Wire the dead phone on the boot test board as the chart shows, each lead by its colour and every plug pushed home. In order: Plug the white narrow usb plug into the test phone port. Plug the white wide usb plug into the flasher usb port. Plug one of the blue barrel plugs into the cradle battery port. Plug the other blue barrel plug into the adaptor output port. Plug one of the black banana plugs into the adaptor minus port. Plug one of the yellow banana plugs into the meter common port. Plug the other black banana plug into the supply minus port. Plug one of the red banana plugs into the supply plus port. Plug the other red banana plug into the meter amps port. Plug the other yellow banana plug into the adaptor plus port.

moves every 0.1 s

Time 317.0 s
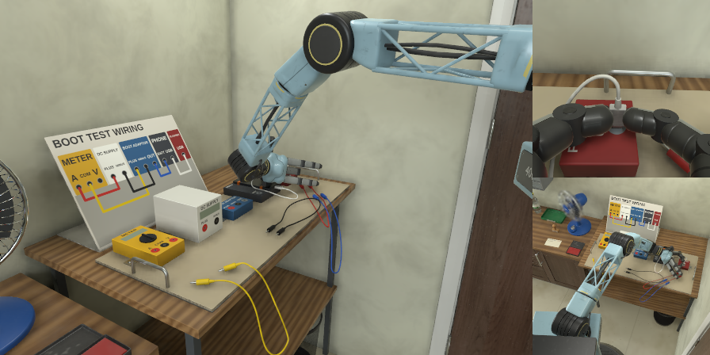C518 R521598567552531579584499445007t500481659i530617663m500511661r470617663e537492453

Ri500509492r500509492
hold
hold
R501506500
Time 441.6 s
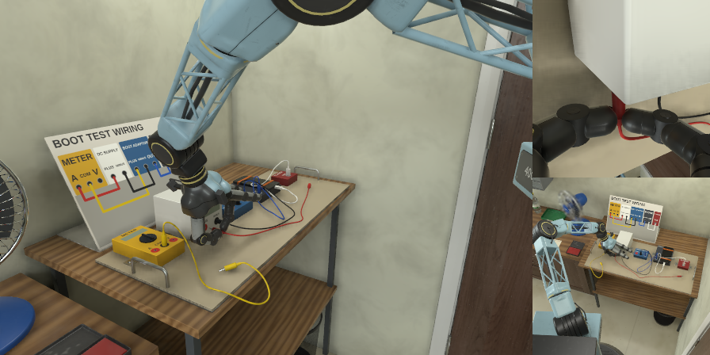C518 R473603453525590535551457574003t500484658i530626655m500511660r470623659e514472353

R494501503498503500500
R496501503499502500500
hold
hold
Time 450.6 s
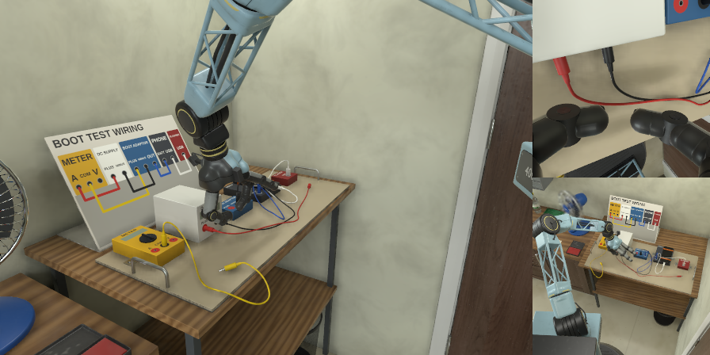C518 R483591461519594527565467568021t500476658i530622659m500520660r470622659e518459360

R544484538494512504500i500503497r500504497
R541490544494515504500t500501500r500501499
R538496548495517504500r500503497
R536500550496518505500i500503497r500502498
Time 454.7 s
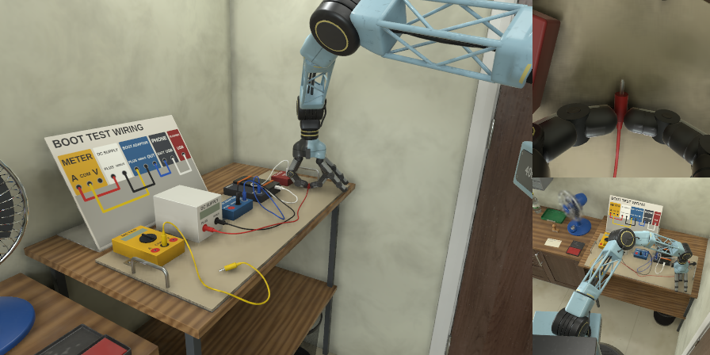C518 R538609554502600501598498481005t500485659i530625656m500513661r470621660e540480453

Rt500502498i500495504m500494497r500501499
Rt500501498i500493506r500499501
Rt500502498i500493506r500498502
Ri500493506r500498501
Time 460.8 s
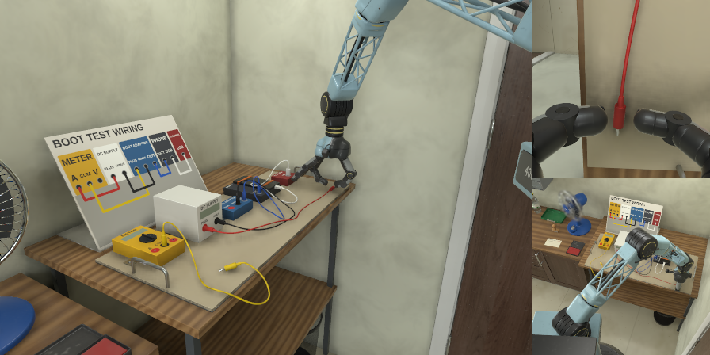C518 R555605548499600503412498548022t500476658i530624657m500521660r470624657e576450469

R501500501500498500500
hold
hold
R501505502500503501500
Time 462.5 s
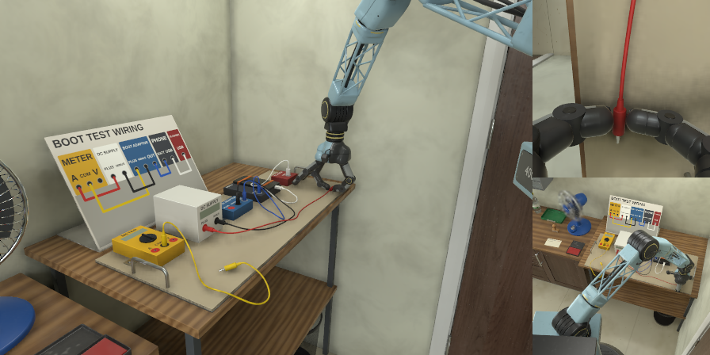C518 R556610549499600503414498552009t500481658i530624657m500514660r470624657e576454472

Rt500504500m500495500
Rt500504500m500499500
Rt500504497i500498502m500492495r500498502
R500499500t500508494i500493506m500484489r500493506
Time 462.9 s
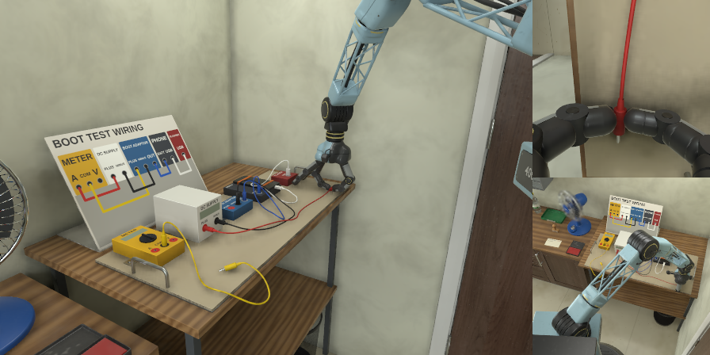C518 R556609549499600503414498552005t500484658i530624658m500512660r470624658e577454472

R500497500t500512491m500477484r500493506
R500494500t500512492i500492506m500479486r500492506
R500490499t500513493i500492506m500478487r500492506
R500488499i500492506r500492506
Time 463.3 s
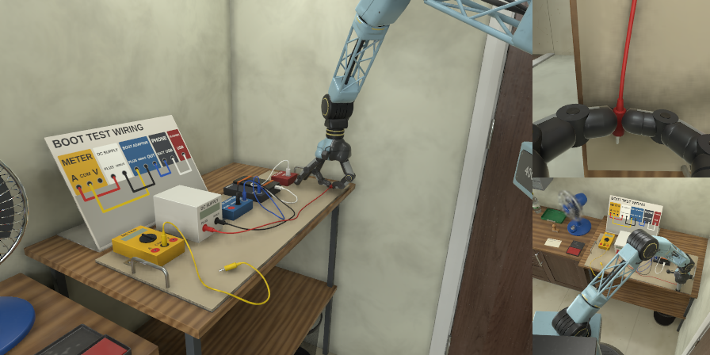C518 R556606549499600503414497552003t500484657i530614666m500510659r470614666e577452471

R500485500i500492505r500492505
R500485500t500513492i500492505r500492505
R500490500i500492505m500478485r500492505
Ri500492505r500492505
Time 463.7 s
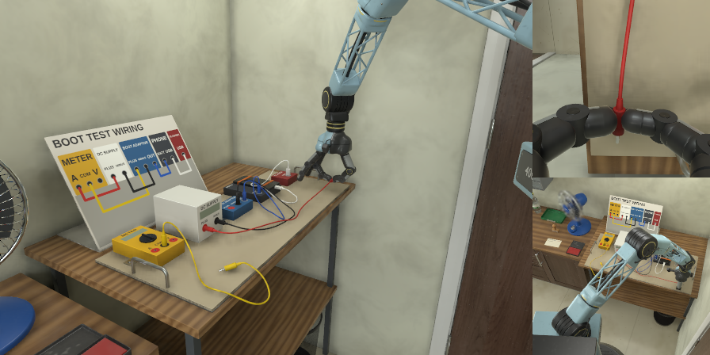C518 R556601549499600503414497552003t500484657i530604672m500510660r470604672e577448469

R500500500i500492504r500492504
hold
R500498498500499500500
R496491491498492501500i500496501r500496501e503492497
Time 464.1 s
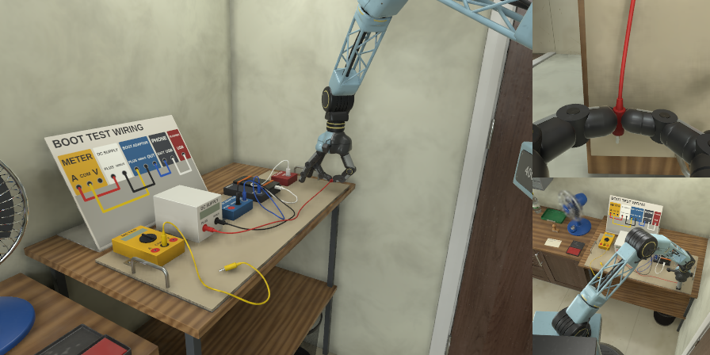C518 R556601548498600502413498550003t500484657i530597675m500510660r470597675e578448469

R492483482495484502500e510486496
R490478474492478502500e514483496
R487477469490473502500e514484497
R484477465488469502500e510488497
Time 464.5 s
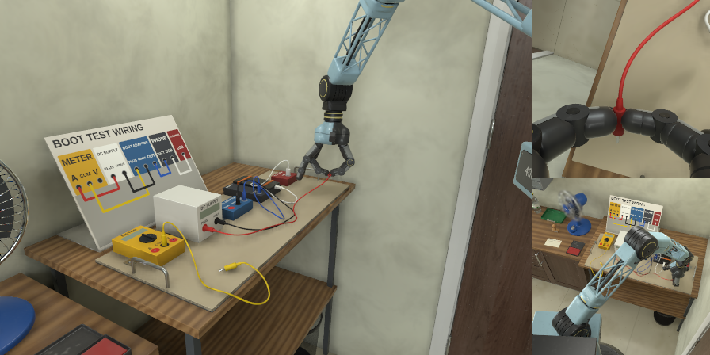C518 R550591536497599490401498516003t500484657i530594676m500510660r470594676e582441467

R483478463487468500500e504492496
R482478463487468498500
R481479464488468497500
R479484464488468496500
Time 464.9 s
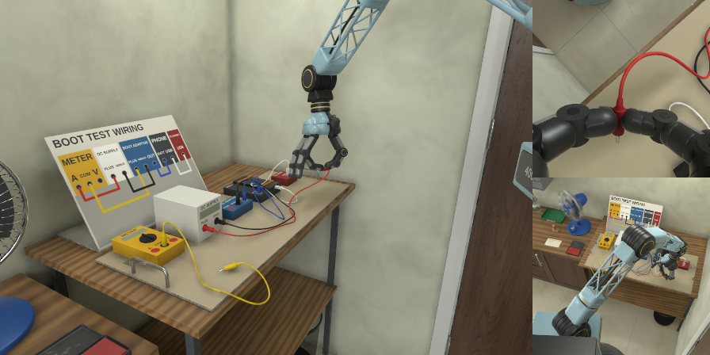C518 R544583522506597475404499473003t500484657i530594676m500510660r470594676e582438464

R476489465488467494500
R471494467489467492500
R469498468490468491500
R468500468492468490500
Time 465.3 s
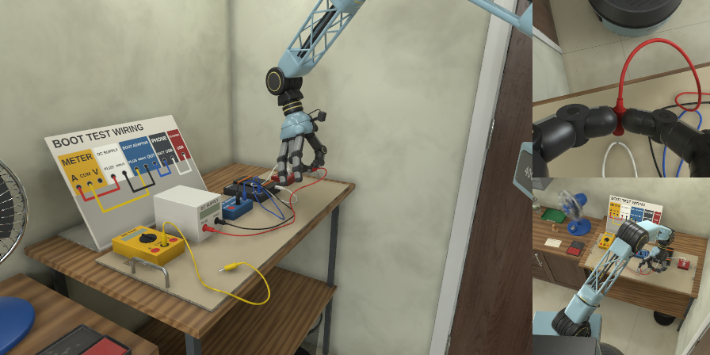C518 R531579506532590470432500427003t500484657i530594676m500510660r470594676e571442460

R468501467493467490500
R467501467494467489500
R468501467496468488500
R468501467498468488500
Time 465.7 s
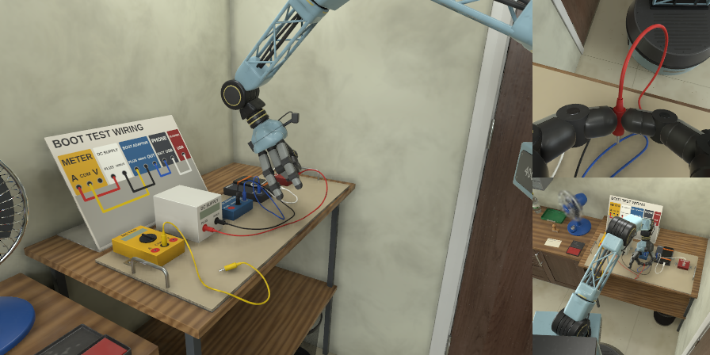C518 R518580492557581486475500403003t500484657i530594676m500510660r470594676e554449451

R469501465499468488500
R469500465501467488500
R469501465502467488500
R470501465503468488500
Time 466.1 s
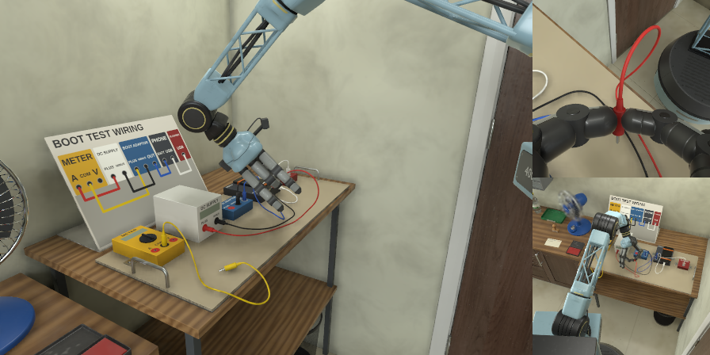C518 R507580480569571514519501402003t500484657i530594676m500510660r470594676e538453434

R470501465505468489500
R471500465507467490500
R472500464508467491500
R472501464508467492500
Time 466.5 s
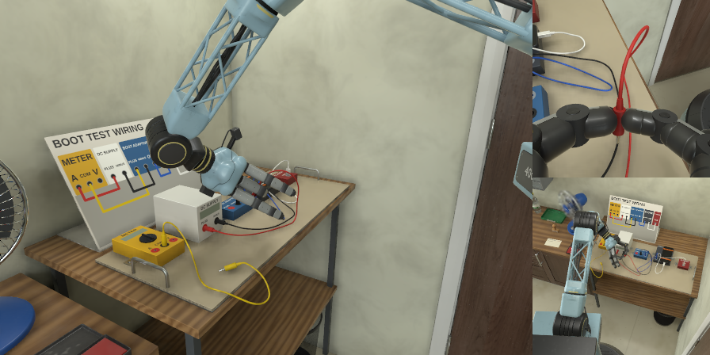C518 R493580464560556557567502426003t500484657i530594676m500510660r470594676e527453412

R472501465509467492500
R472501466510467494500
R472502466511467495500
R471503467512467497500
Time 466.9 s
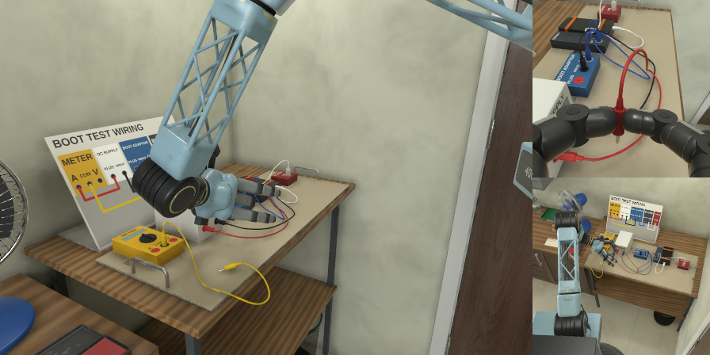C518 R480580450529541587594503467003t500484657i530594676m500510660r470594676e521453389

R469505469512467498500
R467506472512467500500
R465508474511467501500e494513461
R464509475511468502500e494517466
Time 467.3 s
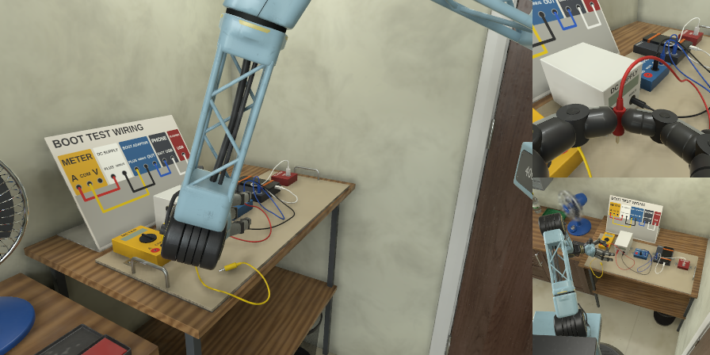C518 R464583439484525596599504516003t500484657i530594676m500510660r470594676e518457370

R464509477510468503500e494520469
R467509480509470504500e494521474
R470509483508474505500e493523482
R472511490506478505500
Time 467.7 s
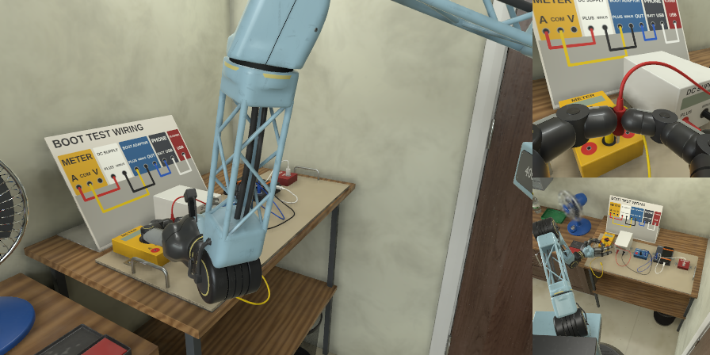C518 R449586431446510584584504554003t500484657i530594676m500510660r470594676e516466359

R474513496504482504500
R479512502503487503500
R485511505502492502500
R492507504501496501500
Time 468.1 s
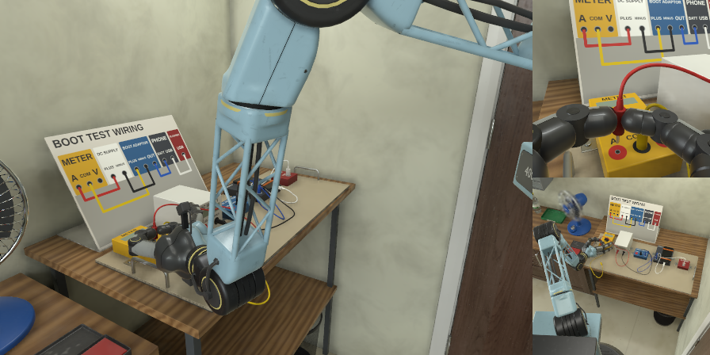C518 R440591431433505574574505567003t500484657i530594676m500510660r470594676e513476358

R497502502t500514492m500477485
hold
R501500501
hold
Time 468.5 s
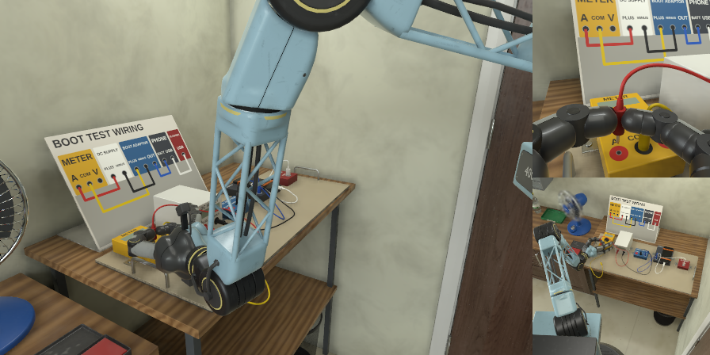C518 R440591431433505574574505567003t500484657i530594676m500510660r470594676e512477358

hold
R500501501
R500503501501499500500
R500505501502499500500
R500506501502500500500
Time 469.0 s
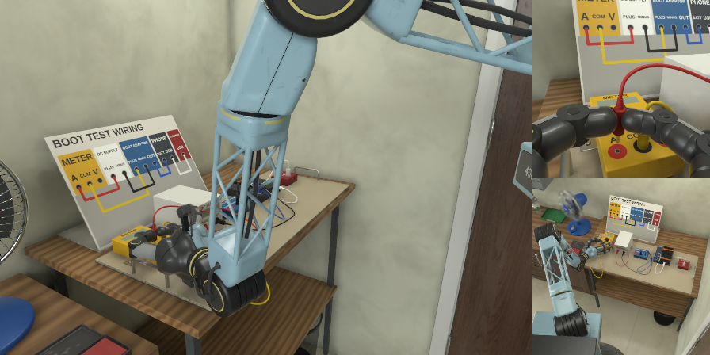C518 R440593432432504573573504568003t500484657i530594676m500510660r470594676e512478358

R500505500
R500504500
R500504500
R500504500
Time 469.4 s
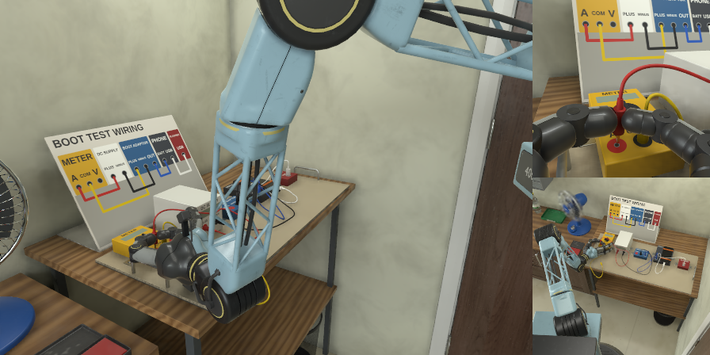C518 R440594432432503574574503568003t500484657i530594676m500510660r470594676e511481358

R500503500
R500502500e499502504
R500502500
R500503501
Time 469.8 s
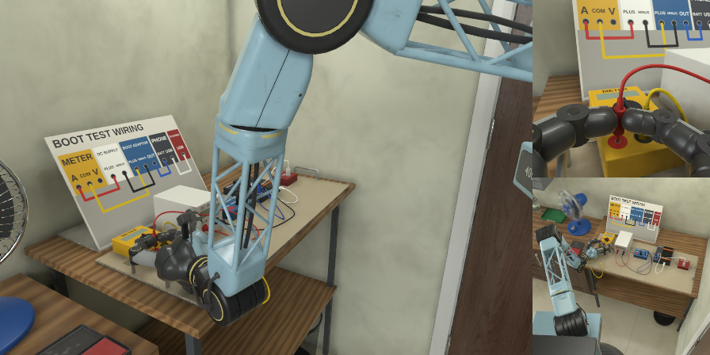C518 R440596432432503574574503568003t500484657i530594676m500510660r470594676e511482359

hold
hold
hold
R500502500
R500503500
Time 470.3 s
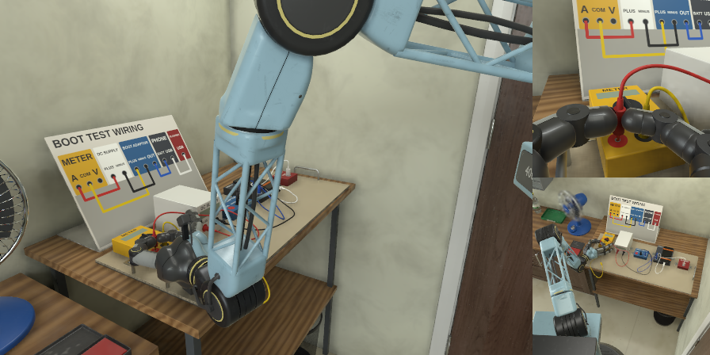C518 R440596432432503574574503568003t500484657i530594676m500510660r470594676e511482359

R500504500
R500504501
R500503501
R500503501
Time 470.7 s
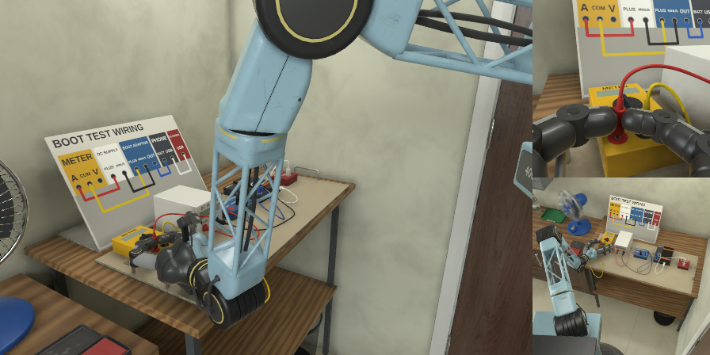C518 R440597432432503574574503568003t500484657i530594676m500510660r470594676e511483359

hold
R500503500
hold
hold
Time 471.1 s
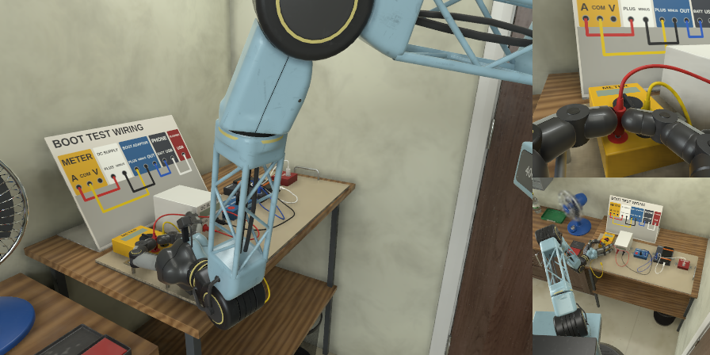C518 R440597432432503574574503568003t500484657i530594676m500510660r470594676e511483359

R500503501
R500504501499500500500
R500505501
R500506501
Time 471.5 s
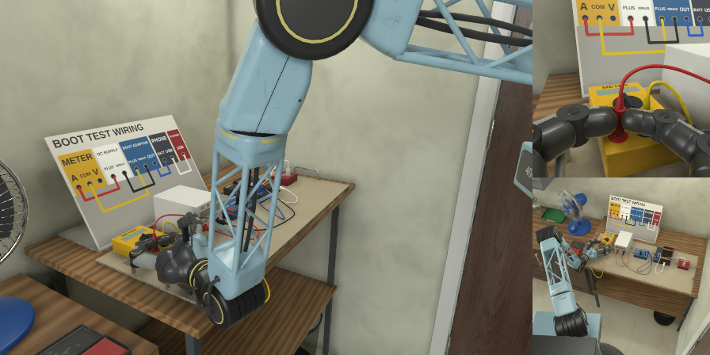C518 R440597432432503574574504568003t500484657i530594676m500510660r470594676e511483359

R500507500500500500500
R500508500
R500509501
R500508501
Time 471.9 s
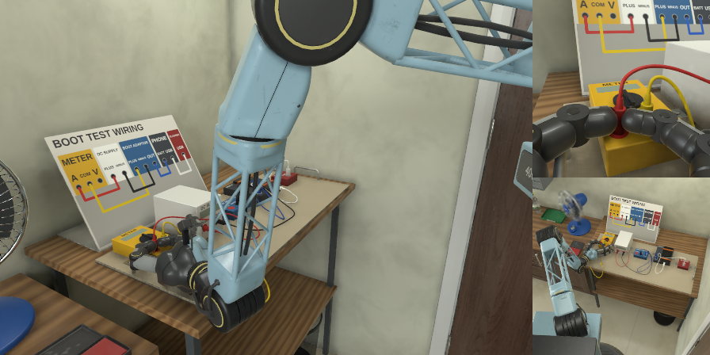C518 R440599431432503574574504568003t500484657i530594676m500510660r470594676e510485359

R500507501
R500509501
hold
hold
R500506501t500513493i500503499m500479486r500503499
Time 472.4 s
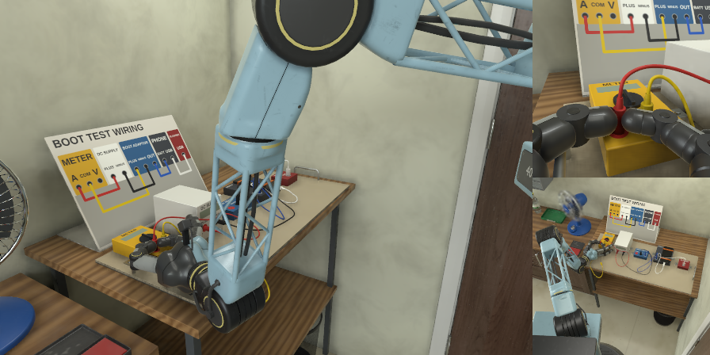C518 R440599431432503574574505568003t500484657i530594676m500510660r470594676e510485359

R500503500t500506497i500515493m500490493r500512494
R500502501t500498500i500524486m500503498r500522488
Rt500495501i500521487m500508500r500521487
Rt500494501i500517488m500509500r500516489
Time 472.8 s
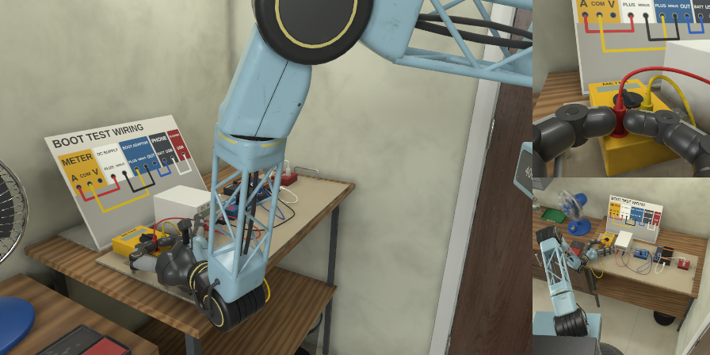C518 R440599431432503574574504568007t500483657i530615665m500513659r470613666e511485358

R501500499i500510492r500511491
R508493492499503499500t500495501m500504501
R516485486497507497500e507472495
R520484486494513494500t500499500m500500501r500502498e509463500
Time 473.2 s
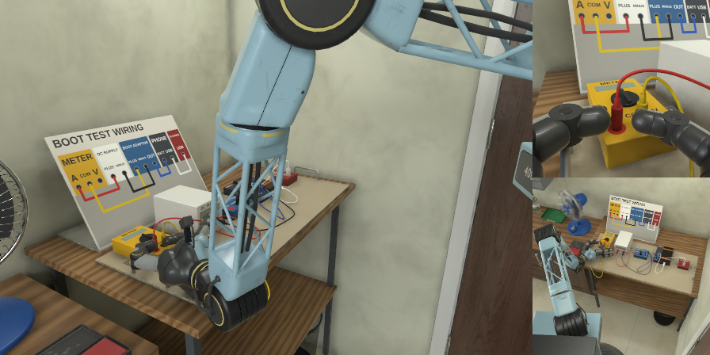C518 R443596428436506576577504564018t500478658i530624657m500520660r470624658e512479357

R518490492490519492500t500501500m500499500
R515496496487522491500
R514499497486524492500
R514500498484525493500t500501500e505479525
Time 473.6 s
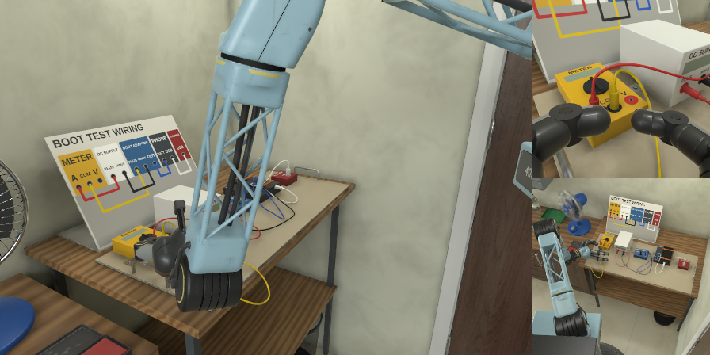C518 R451594426463527589593503538017t500478658i530624657m500519660r470625657e515465361

R514502499483525494500e505481532
R514501500483524495500e504486534
R514501500483524497500e504489536
R513500501482525499500
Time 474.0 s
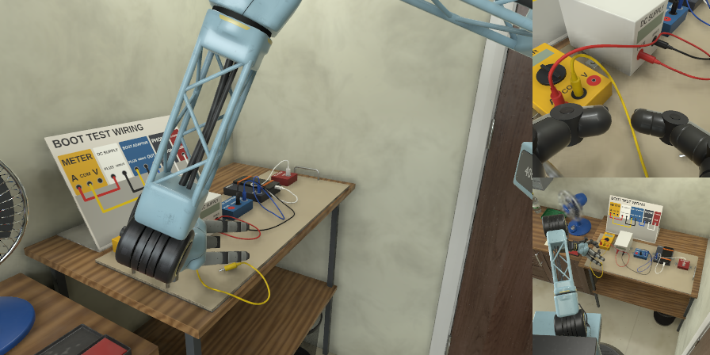C518 R458595424497550587600502502016t500479658i530625657m500519660r470625657e517459374

R514501502482525500500
R515502502482525501500
R515502501482525503500
R515501502483525505500
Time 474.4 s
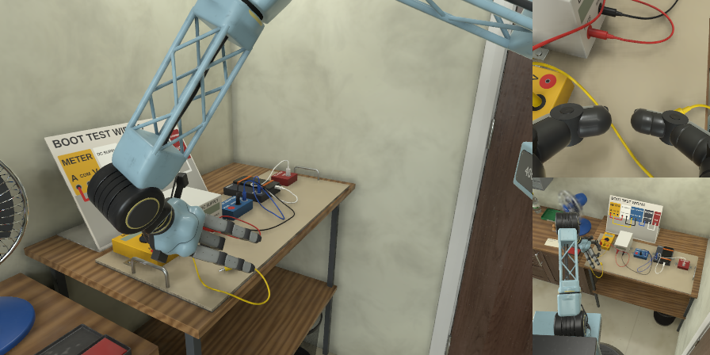C518 R465596424524570567594500466016t500479658i530625657m500519660r470625657e520456390

R516501502484524506500
R517501502484524508500
R517502502484525509500
R517501502486525510500
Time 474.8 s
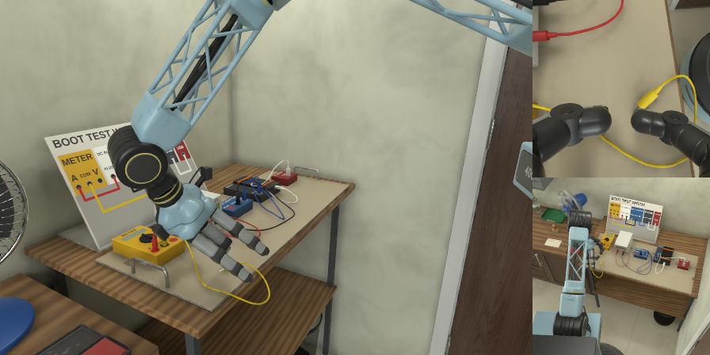C518 R471596424534584542579500438016t500479658i530625657m500519660r470625657e526451406

R517502502487524511500
R516502501489522511500
R514503501490519510500
R512505501492516509500
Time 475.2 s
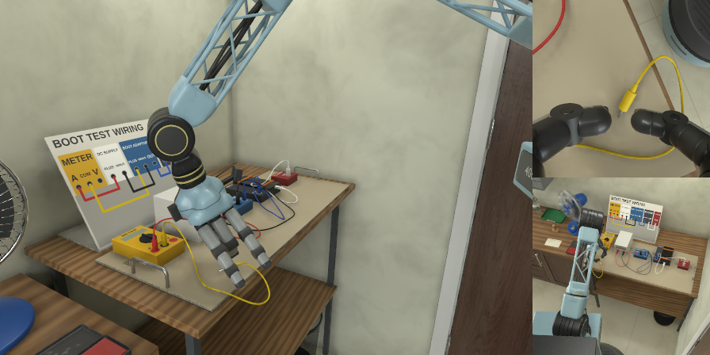C518 R478597423528595514551498414016t500479658i530624657m500519660r470625657e535444419

R511508501494514509500
R509512500495511507500
R506514500496508505500
R503510501498505503500
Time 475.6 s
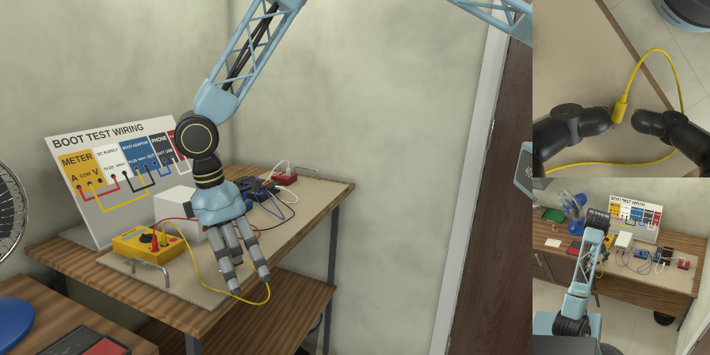C518 R482602423520598504536496407016t500479658i530624657m500519660r470625657e539443425

hold
hold
hold
Rt500498500m500502500
R500502499500504499500
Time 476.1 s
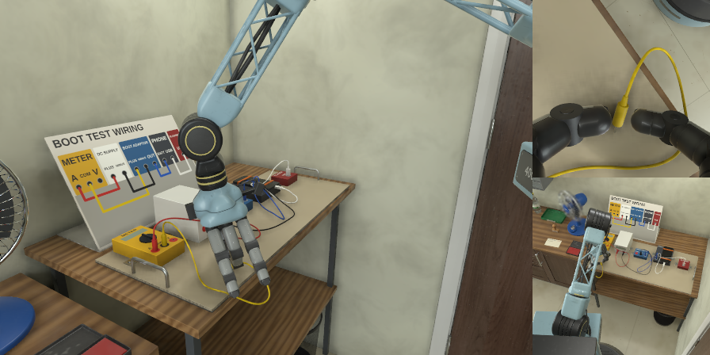C518 R482603423519598503534496406017t500479658i530624657m500519660r470625657e539443426

R499503498501508499500
R499504499502510498500
R500504499502510498500
R501505499501508499500
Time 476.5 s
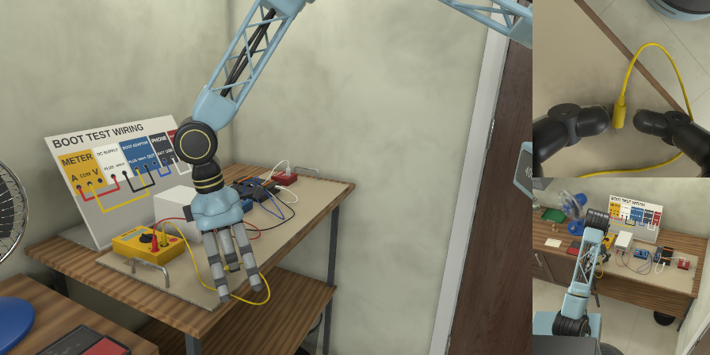C518 R482605423522598502521497402020t500477658i530624657m500521660r470625657e537445424

R501505500500506499500
R501504500
R501504500
R501504500
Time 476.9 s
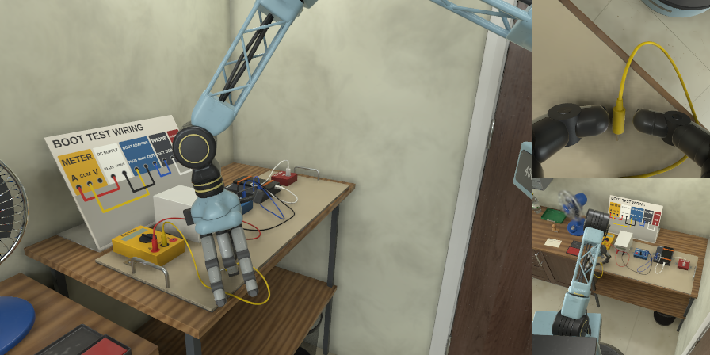C518 R482607423523597501515497401020t500477658i530624657m500521660r470625657e536446424

R501504500
R501503500
R501503500
hold
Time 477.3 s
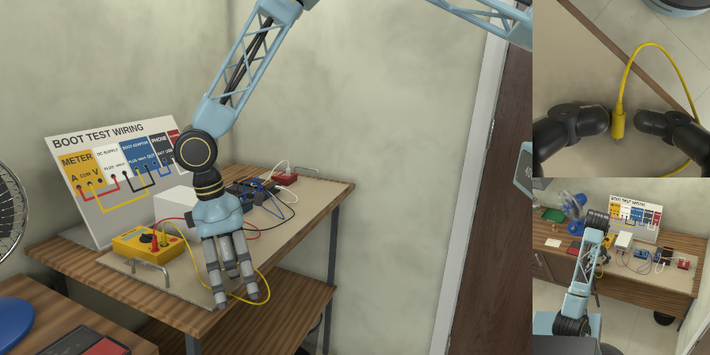C518 R483608423523597501515497401020t500477658i530624657m500521660r470625657e536447424

R500503500
R501503500
R501502500
R500500500
hold
hold
Rt500499501
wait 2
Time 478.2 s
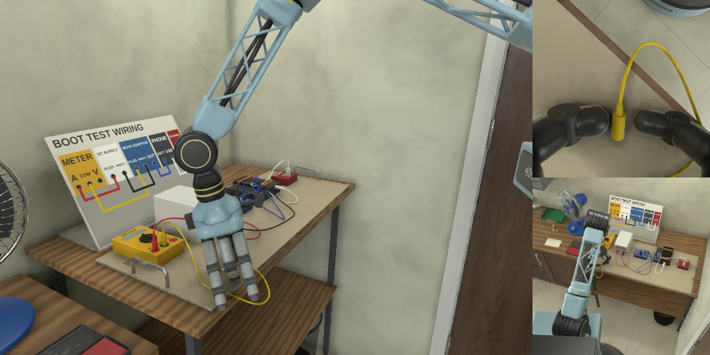C518 R483609423523597501515497401020t500477658i530624657m500521660r470625657e535448424

R500498500t500503500m500497500
R499496500t500505500m500495500
Rm500495500
Rt500504500m500495500
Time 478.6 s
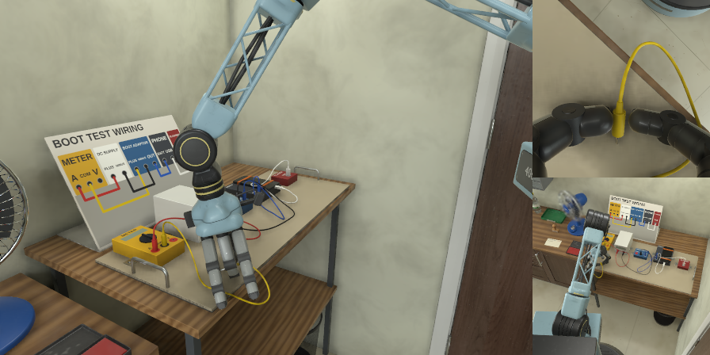C518 R482608423523597501515497401012t500481658i530624657m500516660r470625657e536447424

Rt500503500m500495500
Rt500503500m500495500
Rt500504500m500495500
Rt500504497i500497502m500493495r500498503
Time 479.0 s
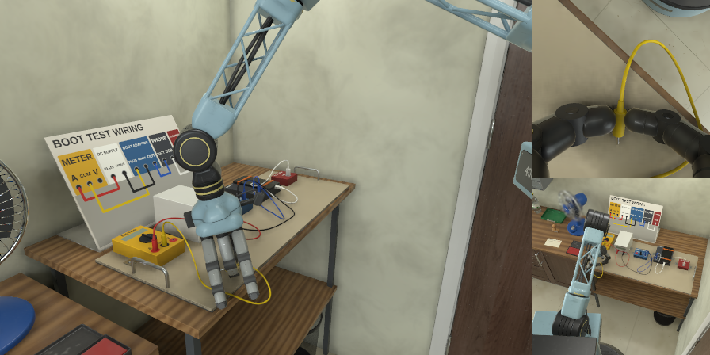C518 R482608423523597501515497401006t500483659i530624657m500513661r470625657e536447424

Rt500509494i500493506m500485490r500495504
Rt500513491i500493506m500478485r500493506
R500497500t500512492i500492506m500480487r500492506
R500494500t500513492i500492506m500479487r500492506
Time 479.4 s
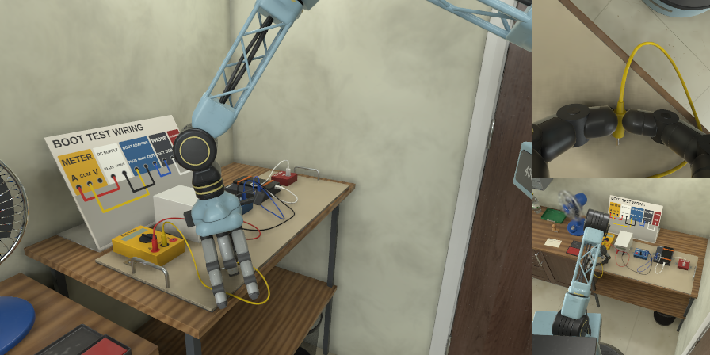C518 R482607423523597501515497401003t500484657i530616664m500511659r470617663e536447424

R500490500i500492506m500479487r500492506
R500488500i500492505r500492505
R500485500i500492505r500492505
R501485500i500492505r500492505
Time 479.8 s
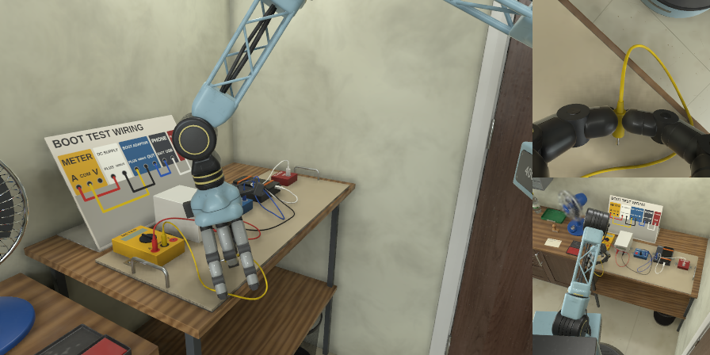C518 R482602423522597501516497401003t500485657i530606670m500511659r470607669e538443424

R501490500i500492505r500492505
Ri500492504r500492504
R500500500r500491504
hold
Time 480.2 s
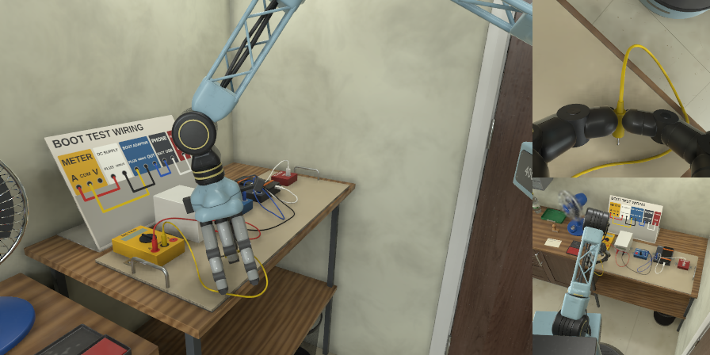C518 R482600423523597501515497401003t500485657i530597675m500511659r470597675e539442424

R500498500500499500500t500513492i500497501r500496502
R500489502501494497500
R500480504502488493500
R500475506503482490500
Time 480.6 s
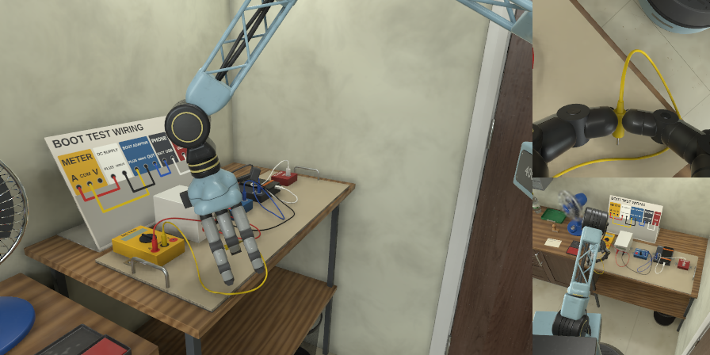C518 R483594424528596506528497404003t500485657i530595676m500511659r470595676e539440422

R499475507504478488500
R500480507506475487500
R500485507508474487500
R500489507510474488500
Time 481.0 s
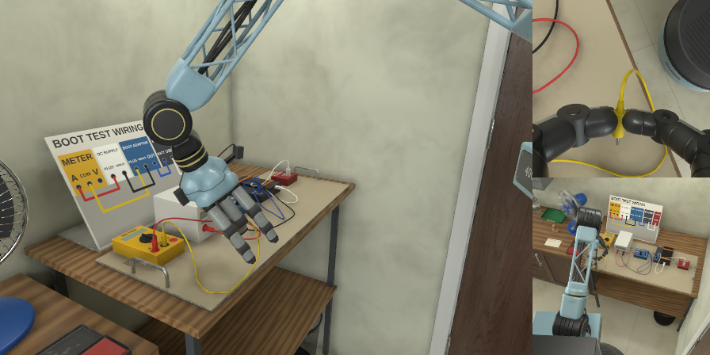C518 R483586428539588527561497421003t500485657i530595676m500511659r470595676e536440415

R500490507511474489500
R501491507512473490500
R502491507513473492500
R502491507513473493500
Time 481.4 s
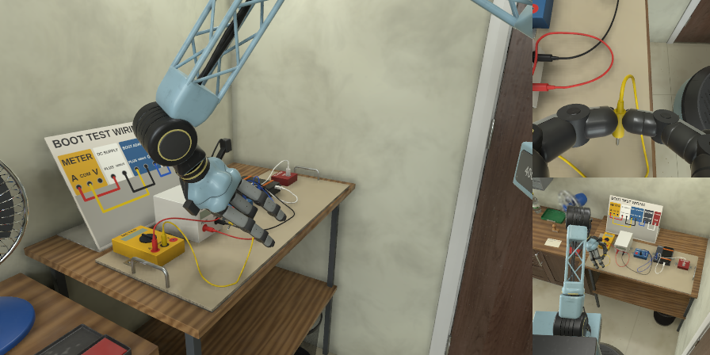C518 R484582432533576556587498451003t500485657i530595676m500511659r470595676e533439404

R503491508514474494500
R504494510515474496500
R505496514515473497500
R506497518515473498500e499496477
